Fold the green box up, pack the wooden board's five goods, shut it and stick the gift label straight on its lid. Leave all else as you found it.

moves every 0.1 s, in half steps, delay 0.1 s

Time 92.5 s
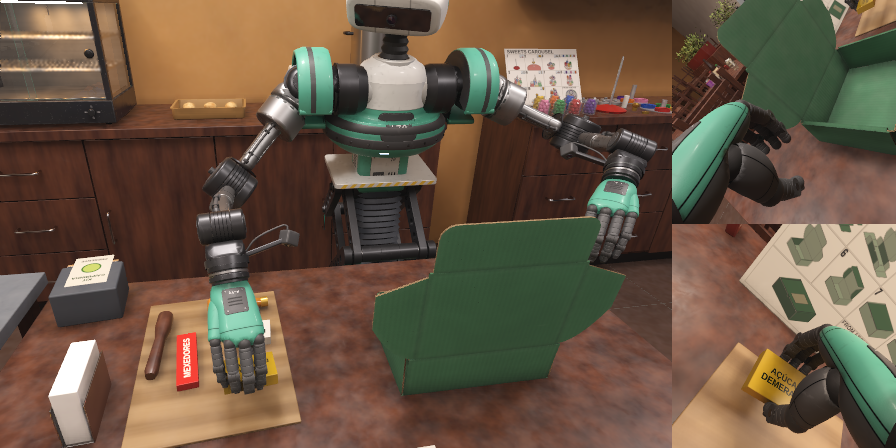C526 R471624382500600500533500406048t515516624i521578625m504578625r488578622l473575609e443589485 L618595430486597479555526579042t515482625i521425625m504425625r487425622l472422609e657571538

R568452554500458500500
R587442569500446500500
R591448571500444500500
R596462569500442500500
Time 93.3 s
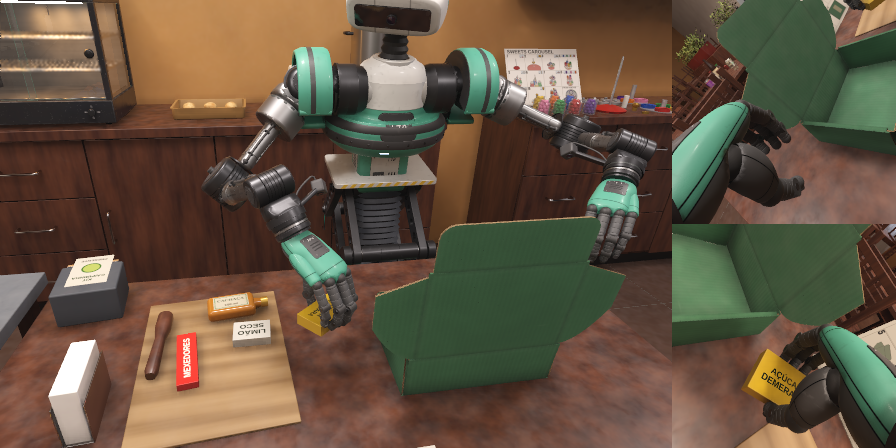C526 R502611404500600500583500445048t515516624i521578625m504578625r488578622l473575609e443589485 L618595430486597479555525579042t515482625i521425625m504425625r487425622l472422609e657571538

R620496540501440499500
R622498536500440500500
R619500533500442500500
R611512530500446500500
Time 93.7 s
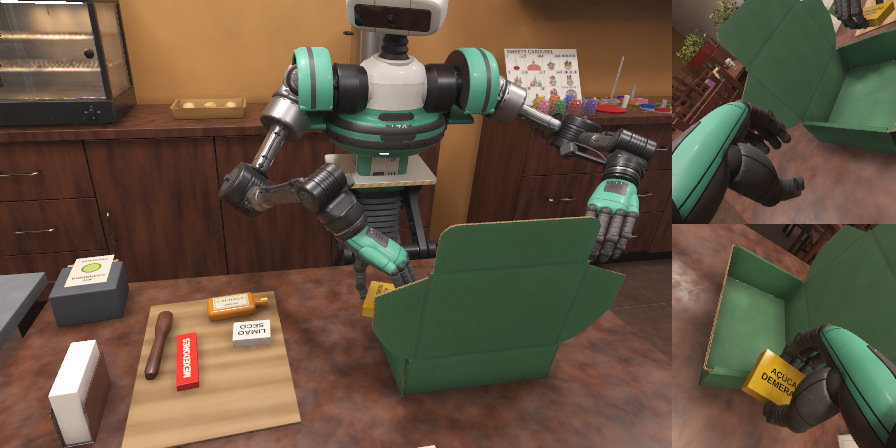C526 R526611413499600500599501485048t515516624i521578625m504578625r488578622l473575609e455589477 L618595430486597479555525579042t515482625i521425625m504425625r487425622l472422609e657571538

R598528526500452497500
R562558516500470497500
R525582506500488500500
R503596503500498500500t501514498m500497500r499497499
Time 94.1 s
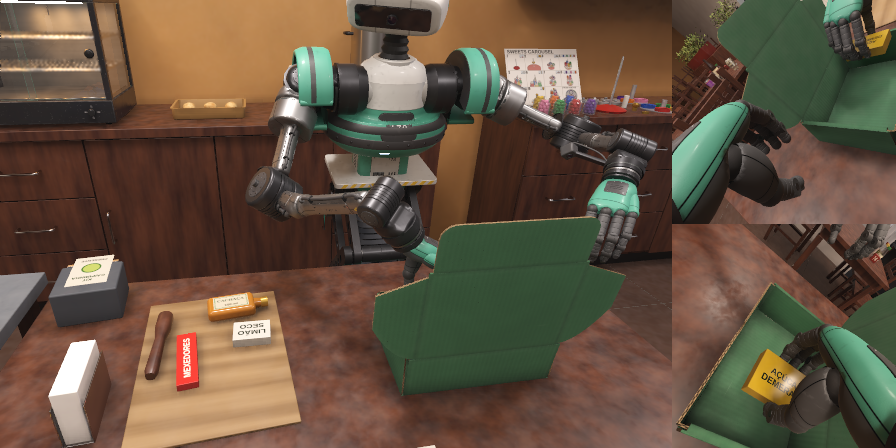C526 R546617418500600500598500518048t515516624i521578625m504578625r488578622l473575609e470589471 L618595430486597479555526579042t515482625i521425625m504425625r487425622l472422609e657571538

R499590501
R499574501
R500552500t500511499i500495500m500498500r500499500
R500528500t500504500i500498500m500499500
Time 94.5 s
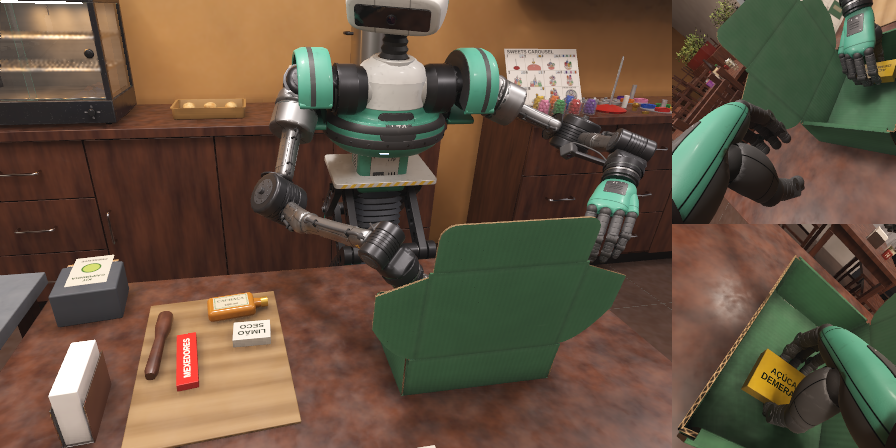C526 R546635418500600500598500519048t516516624i521578625m504578625r487577621l473575609e471593475 L618595430486597479555526579042t515482625i521425625m504425625r487425622l472422609e657571538

Rt500499500i500501500m500501500r500501500l500501500
Rt500499500i500501500m500501500r500501500l500502500
Rt500498500i500502500m500502500r500502500l500503500
Rt500498500i500502500m500503500r500503500l500503500
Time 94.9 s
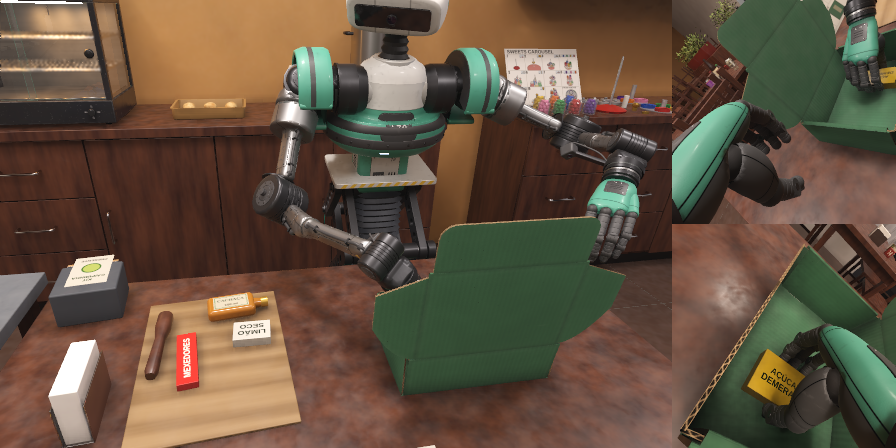C526 R546639418500600500598500519051t516514625i521580625m504580626r487578621l473576609e472594476 L618595430486597479555526579042t515482625i521425625m504425625r487425622l472422609e657571538

R500500500t500494500i500505500m500506500r500507500l500507500
Rt499494500i500505500r501507500l500510500
hold
hold
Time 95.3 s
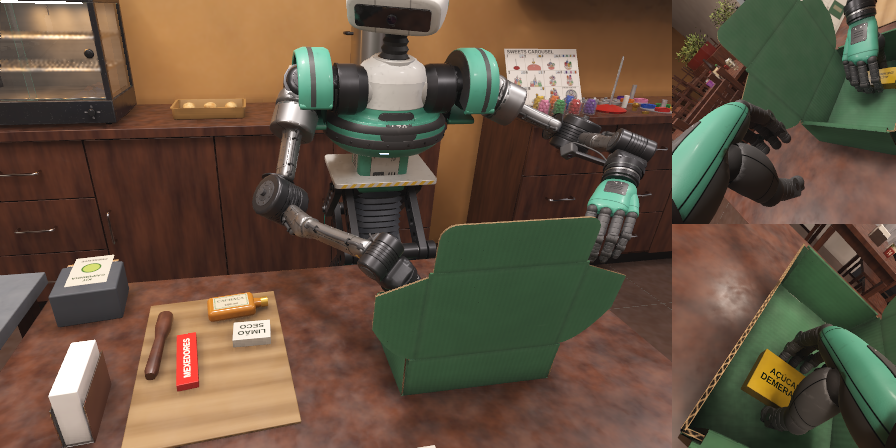C526 R546639418500600500598500518060t515509625i521584625m504585626r487585622l473584609e472594476 L618595430486597479555526579042t515482625i521425625m504425625r487425622l472422609e657571538

R500474500m500501500
R500446500l500501500
R499416499
R496402501500502500500i500501500m500501500r500501500l500501500
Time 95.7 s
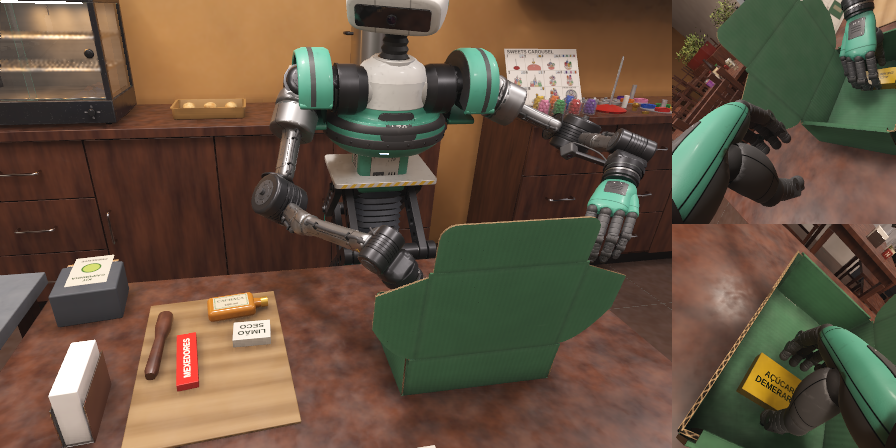C526 R546634418500600500598500518064t515507625i521586625m504586626r488587621l473588609e471593475 L618595430486597479555526579042t515482625i521425625m504425625r487425622l472422609e657571538

R486394500500508500500
R468404498500518500500t500498500i500503500m500502500r500502500l500502500
R428440494501538501500i500502500r500502500l500501500
R393476491503558500500t500497500i500503500m500503500r500503500l500502499
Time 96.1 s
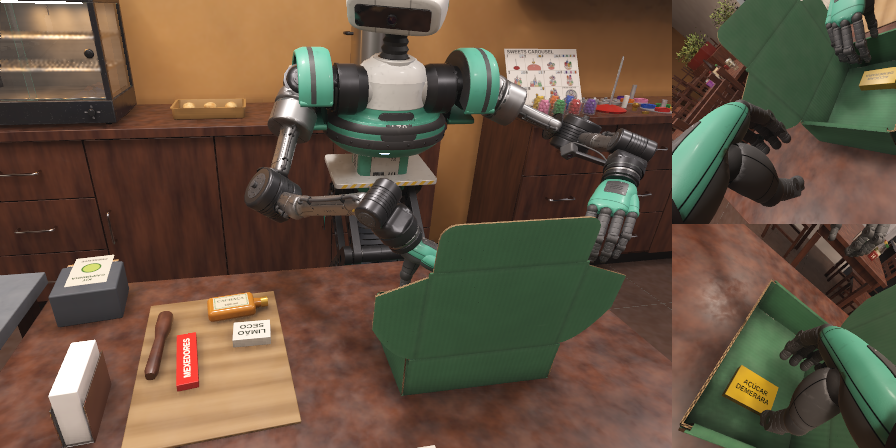C526 R543614418500600499599500512065t515507625i521587625m504587626r488588621l473590609e467589472 L618595430486597479555526579042t515482625i521425625m504425625r487425622l472422609e657571538

R370498490501570499500t500497500
R369502492500572500500t500497500i500503500m500503500r500503500l500503499
R371508495501572501500
R374514500501570501500i500501500r500501500
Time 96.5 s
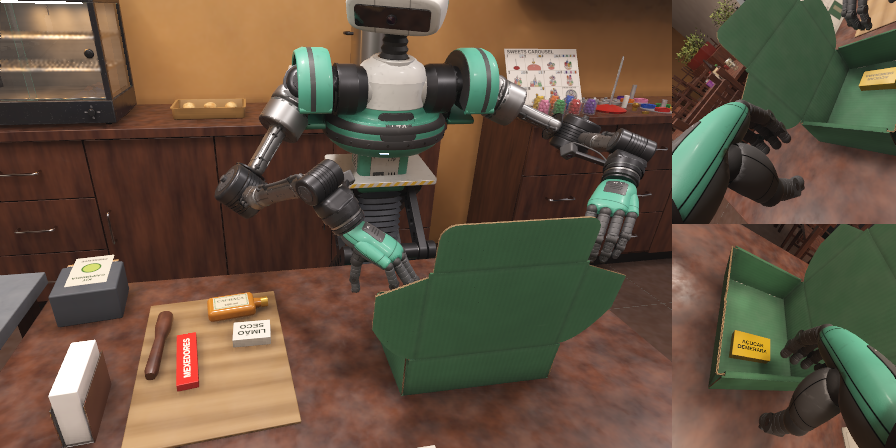C526 R519611416500600500594499467072t515504625i521590625m504590626r488591621l473589609e448591484 L618595430486597479555526579042t515482625i521425625m504425625r487425622l472422609e657571538

R375522508501570501500
R378530513501568501500e436496590
R378534516500568500500e449496592
R376536517501568501500e461498589
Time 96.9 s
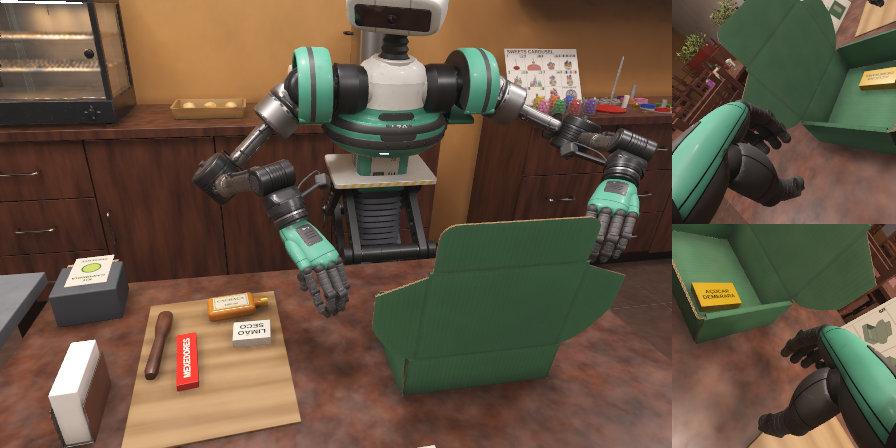C526 R493615417501600500567500426074t515503625i521591625m504591626r488592621l473593608e432590501 L618595430486597479555526579042t515482625i521425625m504425625r487425622l472422609e657571538

R376536517501568501500e476502583
R386534516501564501500
R426524512500542503500
hold
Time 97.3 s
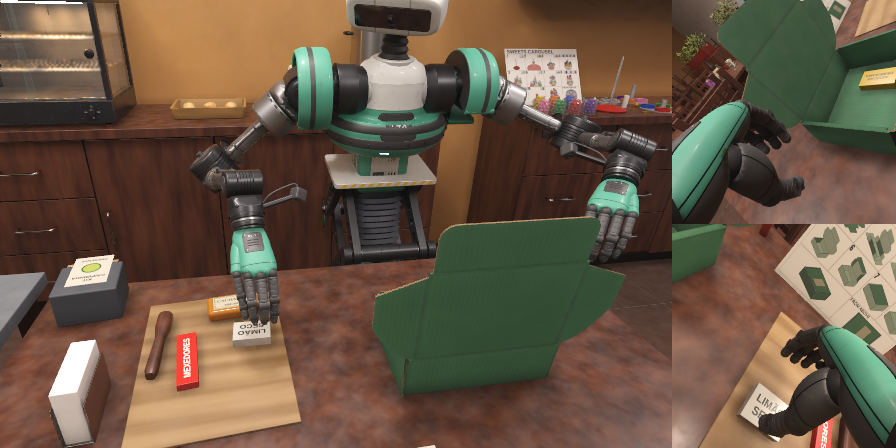C526 R469622420501600500525500403074t515503625i521591625m504591626r488592621l473593608e426591518 L618595430486597479555526579042t515482625i521425625m504425625r487425622l472422609e657571538

R497502500
R501500499501500501500
R500506500
R499536501500502500500
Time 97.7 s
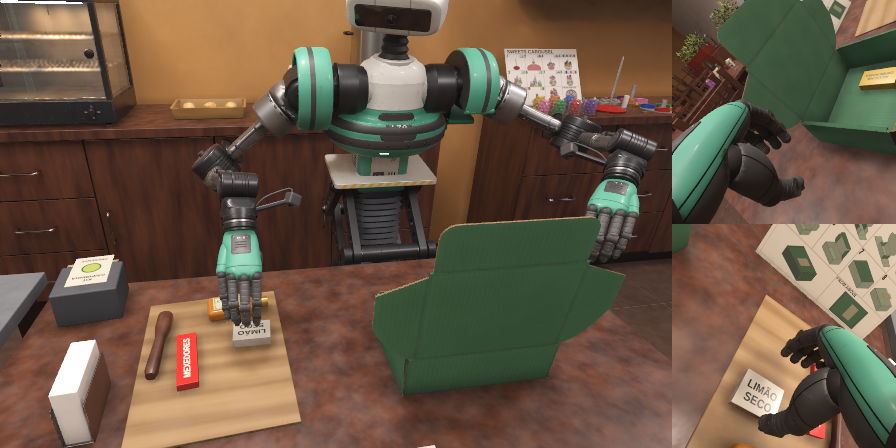C526 R465623420500600500518500402074t515503625i521591625m504591626r488592621l473593608e426591520 L618595430486597479555526579042t515482625i521425625m504425625r487425622l472422609e657571538

R497566503501504499500
R497574503
R497560500t500501500i500498500m500497500r500497500l500498501
R500536500499500501500t500507500i500492500m500492500r500491500l500492501
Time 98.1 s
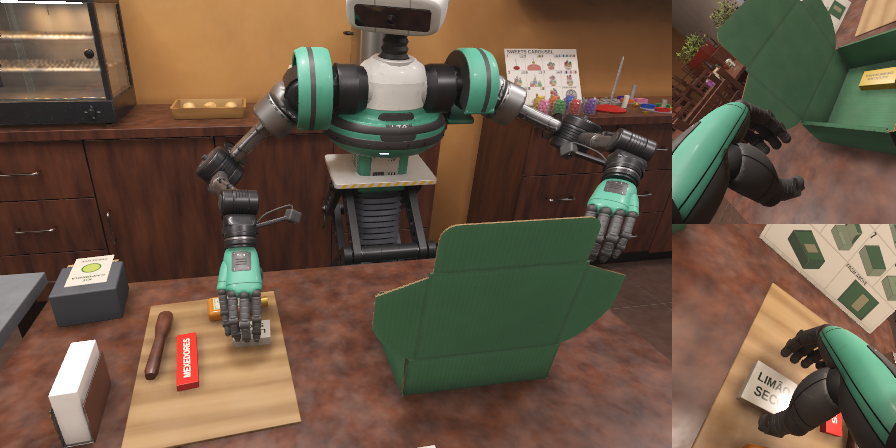C526 R465633421500600501516501401074t515503625i521591625m504591625r488592621l473593608e428594523 L618595430486597479555526579042t515482625i521425625m504425625r487425622l472422609e657571538

R500514500t500511500i500488500m500488500r500488500l500488501
Rt500510500i500488500m500488500r500488500l500488500
Rt500510500i500495500m500495500r500495500l499495500
Rt500502500i500496500m500496500r500496500l500497500
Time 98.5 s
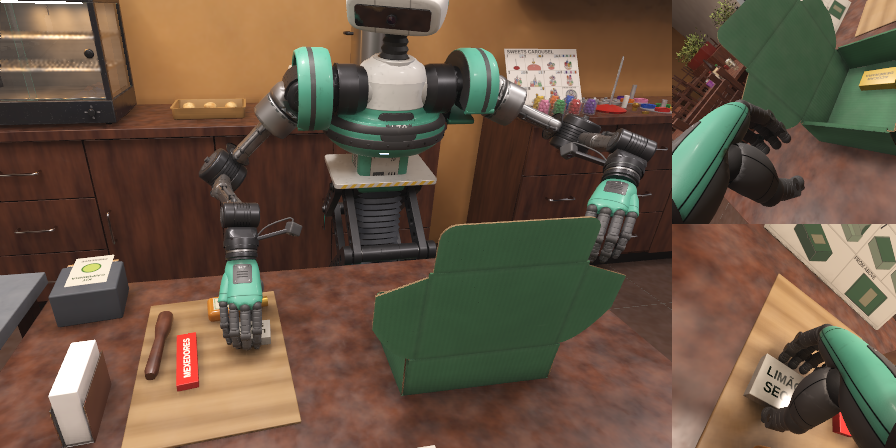C526 R464638421500600500516500401054t515512625i521580626m504580626r488580622l473581609e429595523 L618595430486597479555526579042t515482625i521425625m504425625r487425622l472422609e657571538

Ri500498500m500499500r500495500l500496500
R500494500t501506499i500494499m500496499r500494500l500495500
R500472500t501515498i500492499m500496499r500499500
R500448500t501518498m500496499r500499500
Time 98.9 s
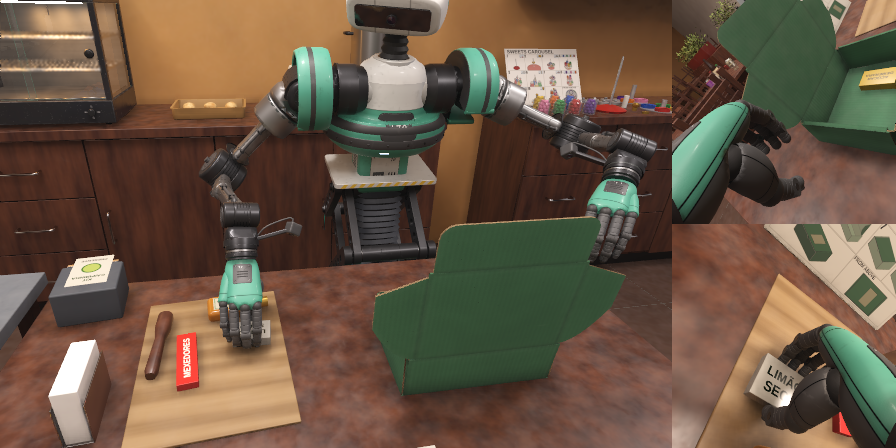C526 R464638421500600500516500401050t515512625i521577625m504577625r488575622l473576609e429595523 L618595430486597479555526579042t515482625i521425625m504425625r487425622l472422609e657571538

R500434500t500519497i500490499m500494499r500498500l500499500
R500436500t500517498l500497500
R500458500t499515498i500490499
Rt499513498i500492499
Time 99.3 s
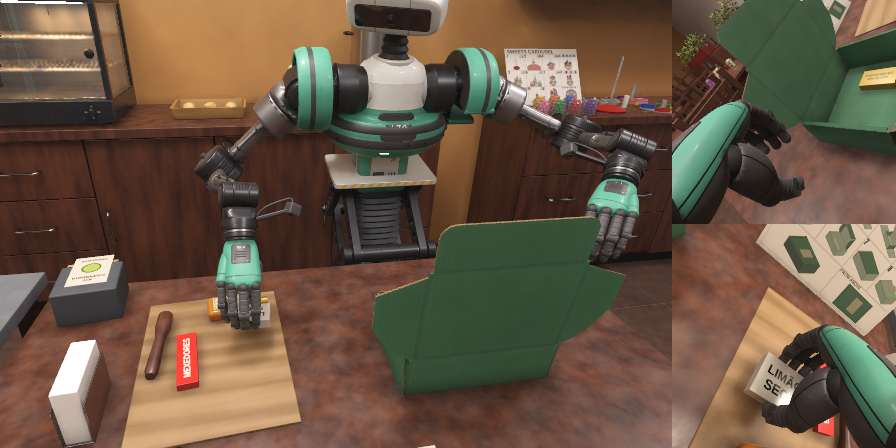C526 R464626421500600500516500401047t516515625i521576626m504576625r487576622l473574609e427592521 L618595430486597479555526579042t515482625i521425625m504425625r487425622l472422609e657571538

Rt499511498i500493499m500496499
Rt499509499i500494499
R508496500500496500500t499508499i500496499m500497499
R550484494500478500500t499508499r500499499
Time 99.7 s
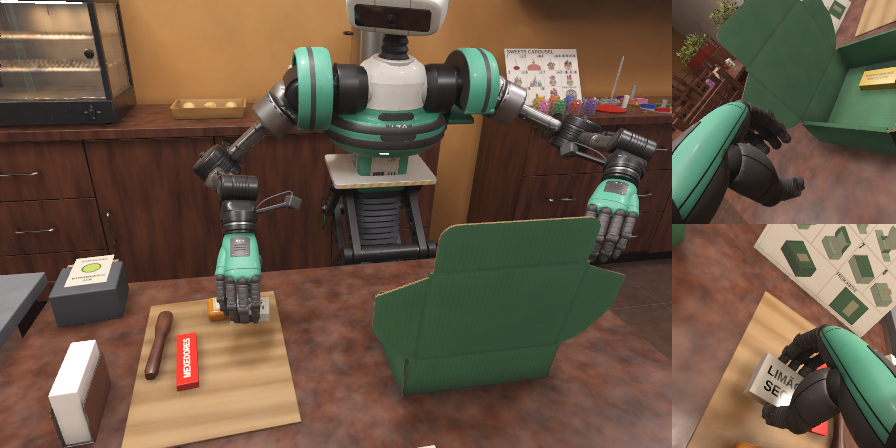C526 R464624421500600500516500401048t515513624i521576626m504576625r487575622l473572609e427592521 L618595430486597479555526579042t515482625i521425625m504425625r487425622l472422609e657571538

R595470487500458500500m500497500
R619460481500448500500t499511499i500495500
R625460481500446500500t500513499i500494500
R626460483501446499500m500496499r500499500
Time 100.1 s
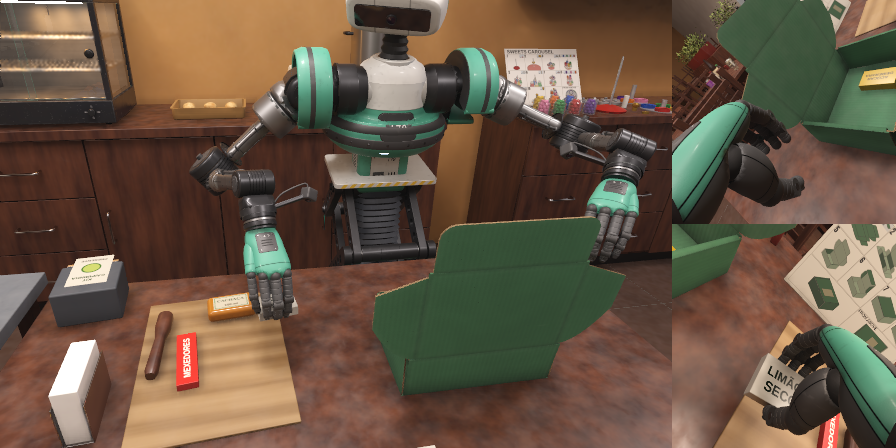C526 R480620419499600500539500408048t515513624i521576625m504576626r487576621l473572609e428590511 L618595430486597479555525579042t515482625i521425625m504425625r487425622l472422609e657571538

R626462485500444497500t500511499
R628468490500444497500t500509499i499495499m500496499e568512420
R630478498499444499500t500508499i499496499m500497499r501499500e576512426
R633486507499444499500t500507499
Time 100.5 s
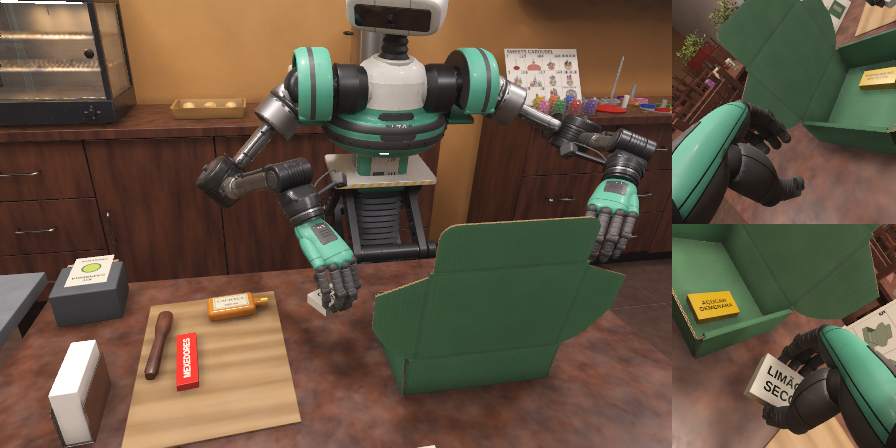C526 R506612416499600500571501430048t514513624i521576626m504576626r487576622l473572609e438591493 L618595430486597479555525579042t515482625i521425625m504425625r487425622l472422609e657571538

R631492511499444499500
R631496514500444497500t500510499
R631498514500442497500t500512499i500495499
R631500517500444497500
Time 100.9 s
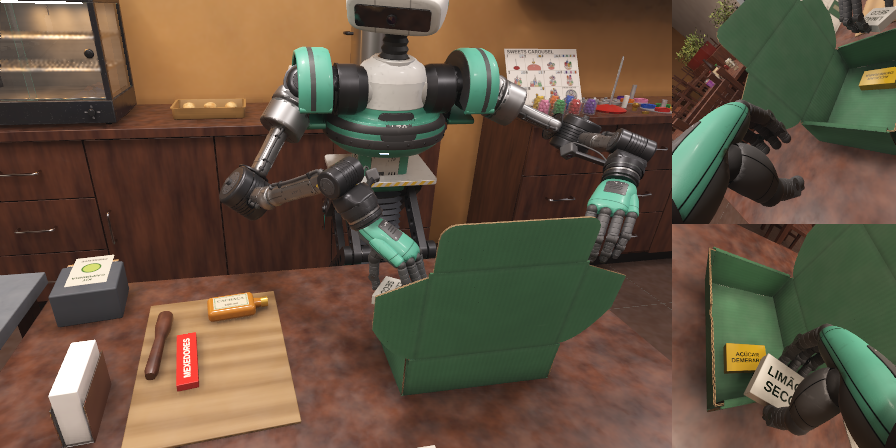C526 R533611418499600500593501463048t514513624i520576625m504576625r488576622l473572609e455592480 L618595430486597479555525579042t515482625i521425625m504425625r487425622l472422609e657571538

R630500515499444499500m501496499
R627506515499446499500
R617518513499450499500
R579552511499466499500i500494499r499499500
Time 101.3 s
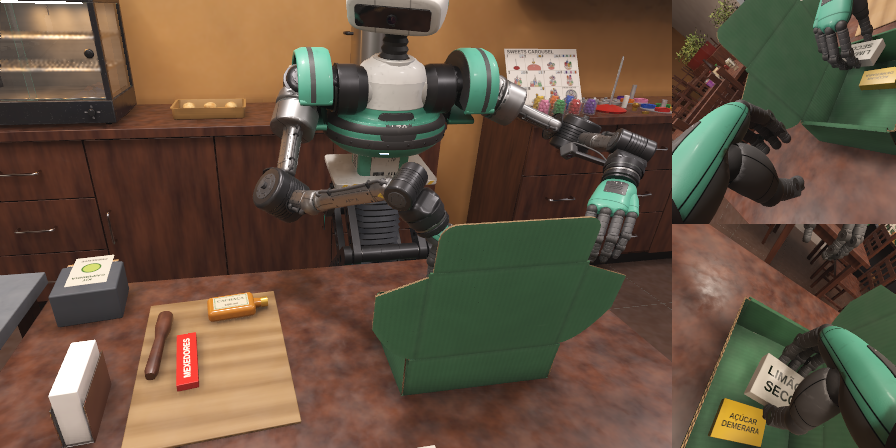C526 R559611421499600500600501503048t514513624i521576625m504576625r488576622l473572609e476588470 L618595430486597479555525579042t515482625i521425625m504425625r487425622l472422609e657571538

R535582505t501512499
R506600500501498499500
R500598500
R500582500
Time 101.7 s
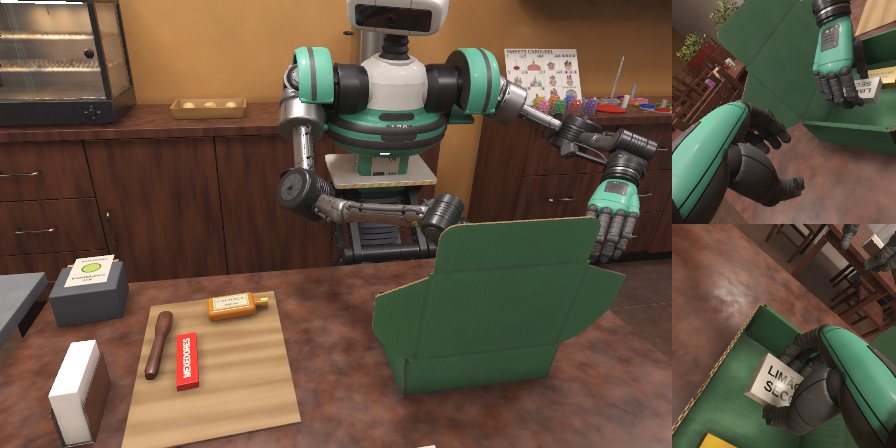C526 R570625422499600500598500518048t515514624i521576625m504576625r487576622l473572609e486588470 L618595430486597479555526579042t515482625i521425625m504425625r487425622l472422609e657571538

R500558500t500508500i500496500m500497500
R500530500t500503500i500498500m500499500
R499512501t500499500i500501500m500501500r500501500l500501500
Rt500499500i500501500m500501500r500502500l500502500
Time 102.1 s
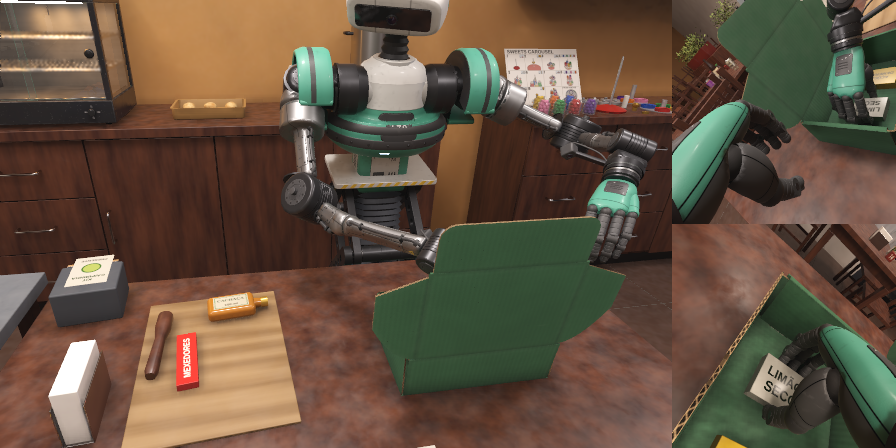C526 R570638422500600501598500518048t515513625i521576625m504576626r487576622l473572609e488591473 L618595430486597479555526579042t515482625i521425625m504425625r487425622l472422609e657571538

Rt500498500i500502500m500502500r500503500l500503500
Rt500498500i500502500m500503500r500503500l500503500
Rt500495500i500506500m500507500r500507500l500507500
Ri500508500m500508500r500508500l500513500
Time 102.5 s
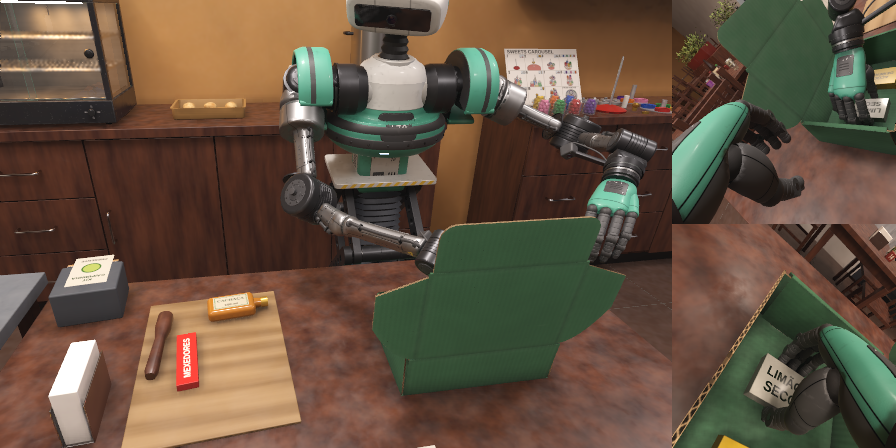C526 R570639422500600500598500518053t515511625i521578625m504578626r487579622l473574609e488591473 L618595430486597479555526579042t515482625i521425625m504425625r487425622l472422609e657571538

Rt500497500l500513500
hold
R500494500l500502500
R500472500
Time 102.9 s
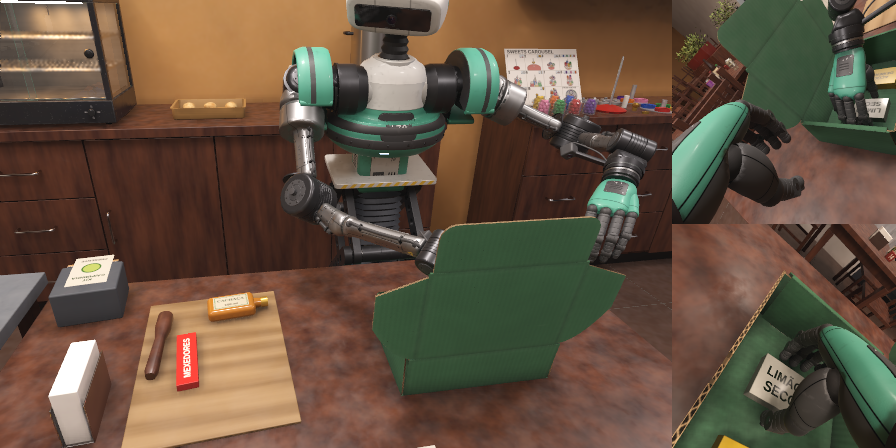C526 R570639422500600500598500518064t515507625i521586625m504586626r487586622l472589609e488591473 L618595430486597479555526579042t515482625i521425625m504425625r487425622l472422609e657571538

R500444500t500501500
R500414500
R496396498500502500500t500502500i500499500m500499500r500499500l500499500
R477394496500512500500t500504500i500498500
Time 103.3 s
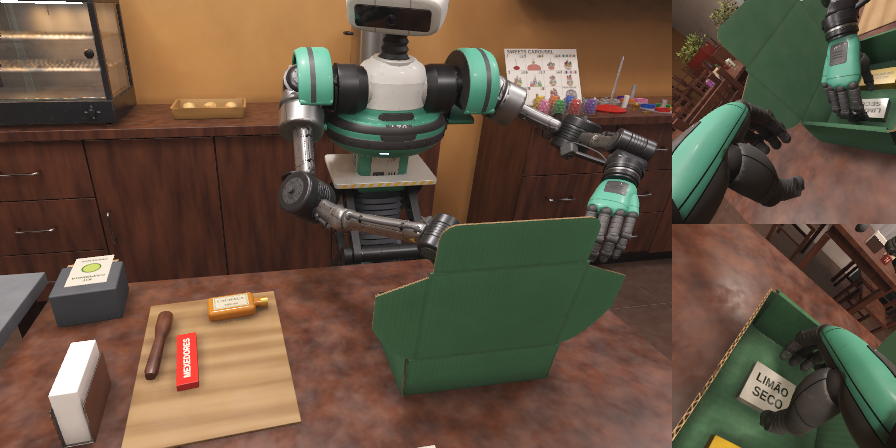C526 R570629422500600500598500518064t515507625i521586625m504586626r487587622l472589609e486589471 L618595430486597479555526579042t515482625i521425625m504425625r487425622l472422609e657571538

R455410496500526500500t500501500m500498500r500498500l500499500
R420446490500548500500t500502500r500497500l500497500
R391480487501566501500t500507500i500496500m500497500r500494500l500494500
R375498483501576501500t500504500i500495500m500495500r500496500l500496500
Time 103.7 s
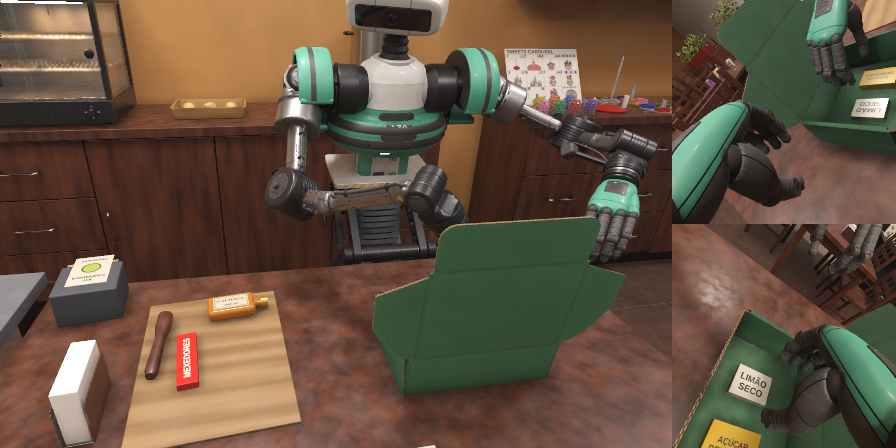C526 R561611421500600499600500500060t515509625i521584625m504585626r487585622l473587609e477588470 L618595430486597479555526579042t515482625i521425625m504425625r487425622l472422609e657571538

R375500483501576501500t500504500i500495500m500495500r500495500l500496500
R376500485500576500500t500503500i500495500m500495500r500496500l500497500
R376502485501578501500i500498500m500499500r500495500l500495500
R376502485501578501500t501509499i500496500m500498499r500496500l500496500
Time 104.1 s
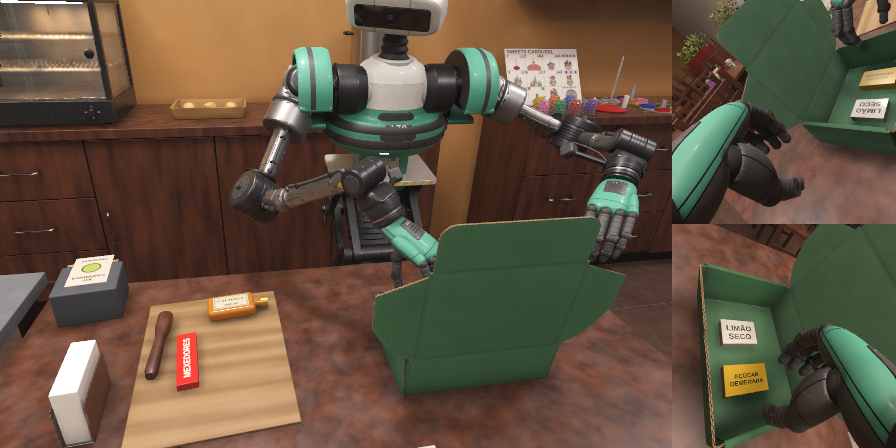C526 R536610417500600500586499448050t515515625i521579625m504579626r487579622l473581609e456593480 L618595430486597479555526579042t515482625i521425625m504425625r487425622l472422609e657571538

R376502485501576501500t500503500i500496500m500495500r500496500
R374506486501576501500t500501500i500499500m500499500l500498500
R374512489501578501500t500505500i500496500m500497500
R374516492501578501500t500499500i500499500m500499500
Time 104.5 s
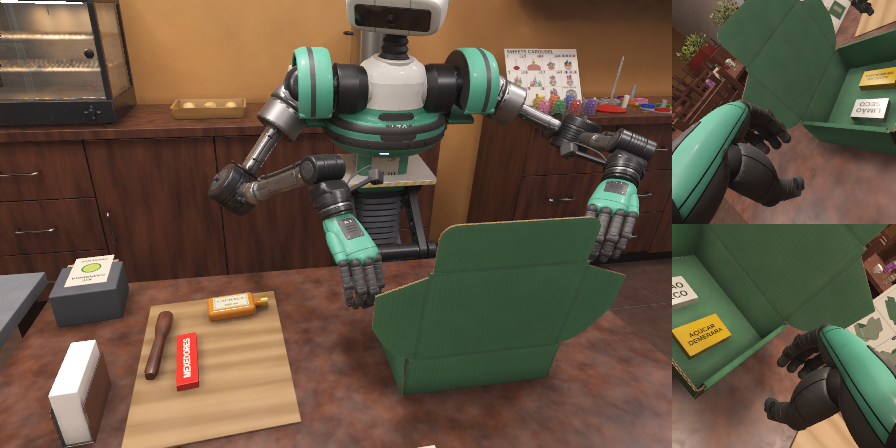C526 R510611414501600500546500411041t515520624i521575625m504575625r487574622l473577609e443594491 L618595430486597479555526579042t515482625i521425625m504425625r487425622l472422609e657571538

R373518493500578503500t500506499i500496499m500497499
R371520495500578503500t500499500i501500500m500498500
R373522496501578501500i500501500
R371522498501578501500i500501500
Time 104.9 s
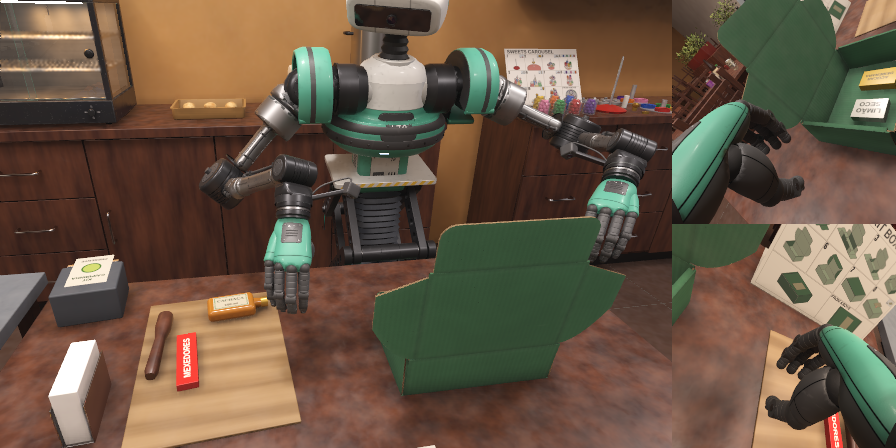C526 R485614413501600499493499400035t515523624i521572625m504574625r487573622l473576609e436594501 L618595430486597479555526579042t515482625i521425625m504425625r487425622l472422609e657571538

R371524498501578501500
R371524498501578501500
R373522496503578500500
R374522498504578502500
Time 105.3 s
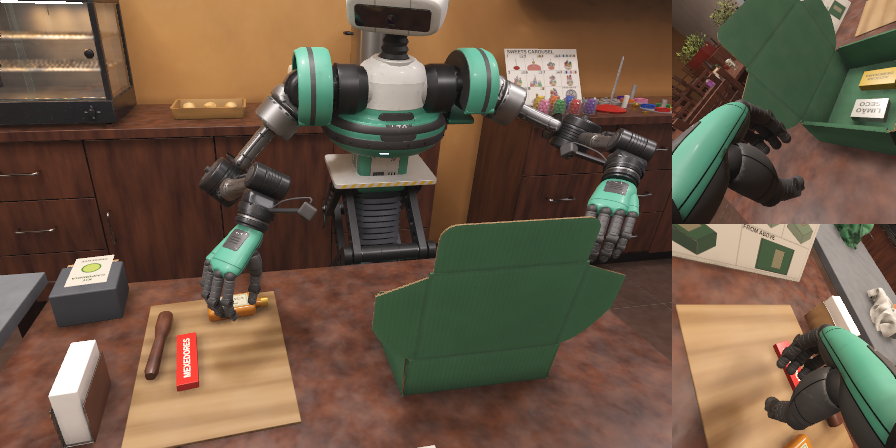C526 R459618412501600499442500419037t515521624i521573625m504573625r487573622l473576609e435595505 L618595430486597479555526579042t515482625i521425625m504425625r487425622l472422609e657571538

R374524498503578500500
R373524499501578501500
R381522499501574501500
R425516499503548500500
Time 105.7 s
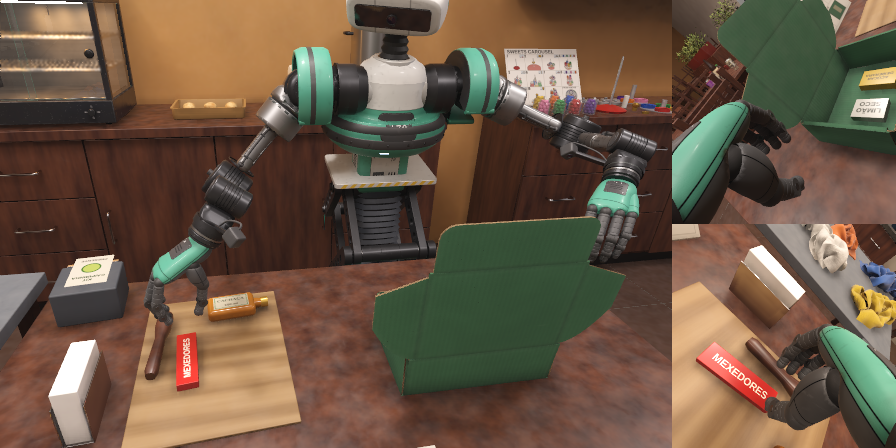C526 R433622411501600499408500461037t515521624i521573625m504573625r487573622l473576609e437596502 L618595430486597479555526579042t515482625i521425625m504425625r487425622l472422609e657571538

R470508501
hold
hold
R501502501501500501500
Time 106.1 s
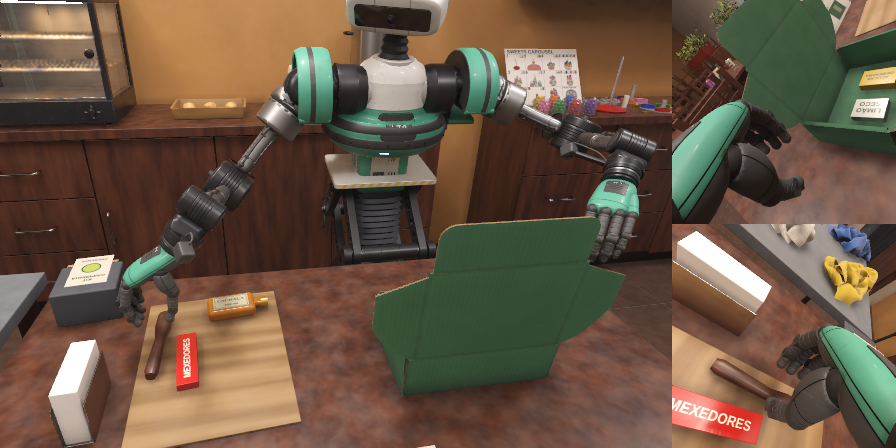C526 R423623411501600500402501482037t515521624i521573625m504573625r487573622l473576609e438595499 L618595430486597479555526579042t515482625i521425625m504425625r487425622l472422609e657571538

hold
R495510513t500497500i500502500m500502500r500502500l500501500
R486526535500498500500
R481540550t500497500i500503500m500503500r500503500l500502500
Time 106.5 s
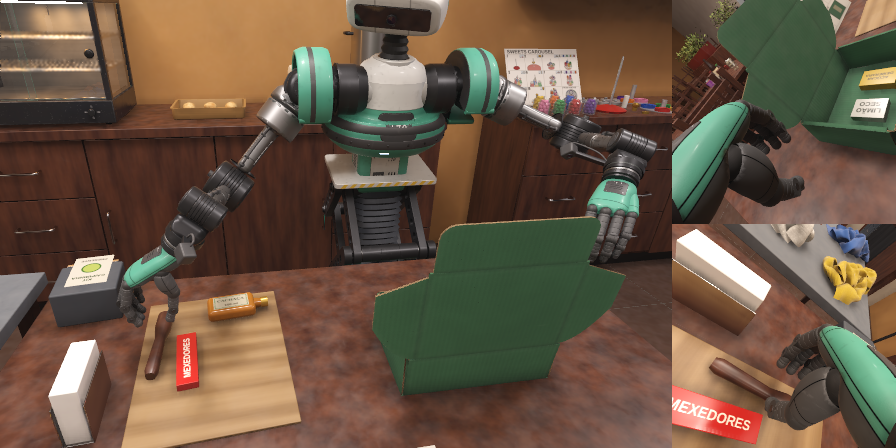C526 R423624412500600500402500482038t515521624i521573625m504573625r487574622l473576609e438595499 L618595430486597479555526579042t515482625i521425625m504425625r487425622l472422609e657571538

R483546546500498500500e486510555
R489548529m500501500e492508538
R494548511e501508521
R500540503500500500500t500506500i500495500m500494500r500494500l500496500
